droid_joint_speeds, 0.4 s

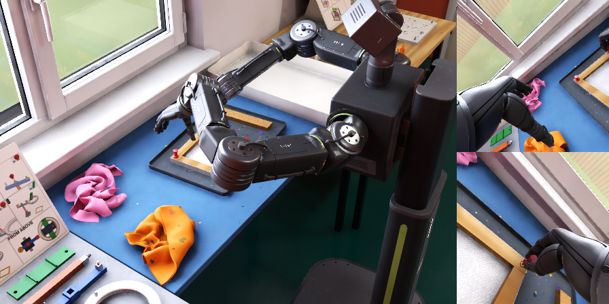R joints 94 17 -117 77 57 -51 81, 645 -52 53, 3 -1 -100, 100 0 3, 4, tips 12 31 105, 18 47 106, 3 47 105, -10 41 102, -23 42 92. L joints 123 65 -111 116 77 -69 54, 518 264 256, 0 0 -100, -100 0 0, 81, tips 13 10 103, 18 -89 104, 3 -90 105, -11 -90 102, -24 -88 86. Torso joints 639. Base. Camera -282 1323 1193, 41 -68 -61, -86 -51 -1

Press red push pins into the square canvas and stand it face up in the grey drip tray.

[-0.07, -0.02, -0.01, -0.04, -0.06, 0.03, 0.03, 1.00, 0.000, 0.000, 0.000, 0.000, 0.000, 0.000, 0.000, 0.000, 0.000, 0.000, 0.000, 0.000, 0.000, 0.000, 0.000, 0.00, -0.01, 0.00, -0.01, 0.00, 0.00, 0.00, 0.00, 0.000, 0.000, 0.000, 0.000, 0.000, 0.000, 0.000, 0.000, 0.000, 0.000, 0.000, 0.000, 0.000, 0.000, 0.000, 0.000, 0.000, 0.000, 0.000]
